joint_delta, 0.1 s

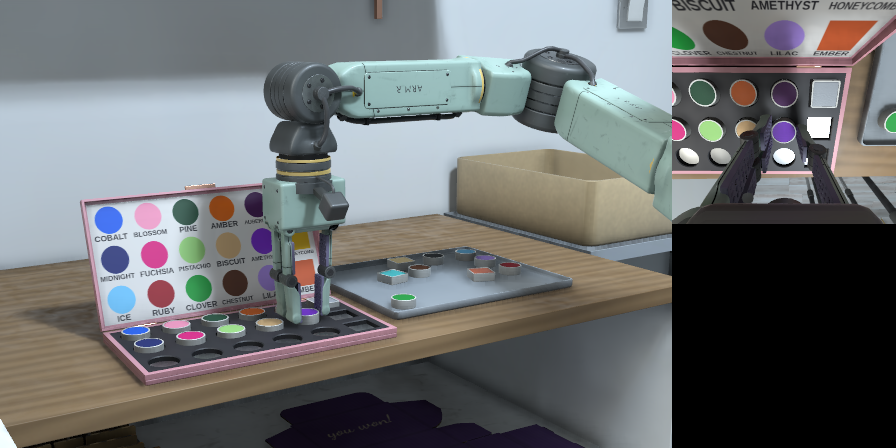R joints 16 106 -85 107 -73 90 -86, 592 302 36, 0 0 -100, -3 -100 0, 30. Torso joints 550. Base. Camera -332 812 345, 84 -50 -20, -52 -86 -1

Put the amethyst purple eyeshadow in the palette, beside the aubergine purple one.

R500497496502496497501497 B500500500
